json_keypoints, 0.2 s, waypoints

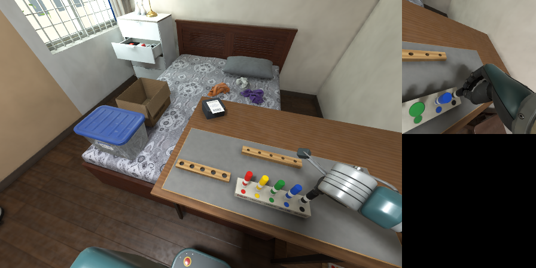R 426 -289 945, 2 -1 -100, 71 -70 2, 1, tips 15 37 124, 23 52 124, 6 54 124, -10 40 66, -21 39 60. Base. Camera 124 21 1447, 63 20 -75, 31 -95 0
{"arm": {"points": [423.9, -288.2, 1065.5, 418.2, -282.1, 945.3, 433.2, -296.8, 945.7], "thumb": [15.0, 37.5, 124.1], "index": [23.1, 52.4, 123.9], "middle": [5.8, 54.4, 123.9], "ring": [-10.0, 39.8, 66.3], "little": [-21.5, 39.2, 59.6]}, "base": [0.0, 0.0, 0.000]}

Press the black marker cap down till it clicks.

{"arm": {"points": [421.1, -288.7, 1058.4, 414.4, -282.3, 938.3, 428.7, -296.3, 938.4], "thumb": [16.0, 44.4, 122.1], "index": [23.1, 53.3, 123.8], "middle": [6.3, 53.2, 123.7], "ring": [-10.0, 40.4, 63.3], "little": [-21.5, 39.2, 56.7]}, "base": [0.0, -0.6, 0.000]}
